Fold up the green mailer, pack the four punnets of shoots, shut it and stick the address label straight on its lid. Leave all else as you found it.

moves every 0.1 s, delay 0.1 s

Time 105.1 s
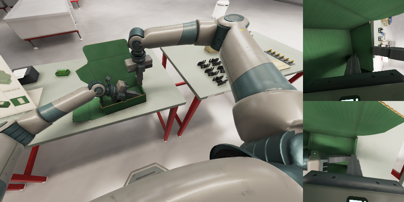C550 R478612377495599509592501540000e565536364 L479630371574558533553418523000e368592289

hold
hold
hold
hold
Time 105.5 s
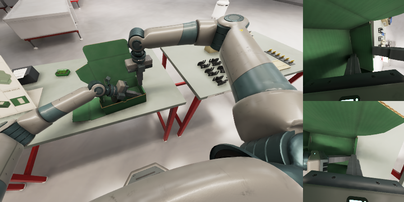C550 R478612377495599509592501540000e565536364 L479630371574558533553419523000e368592289

hold
hold
hold
hold
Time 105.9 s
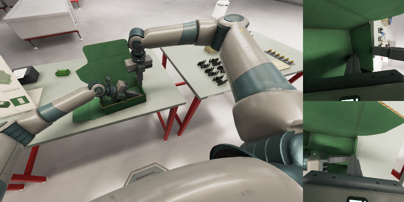C550 R478612377496599509592500540000e565536364 L479630371574558533553419523000e368592289

hold
hold
L497498497
R502524500 L489487493
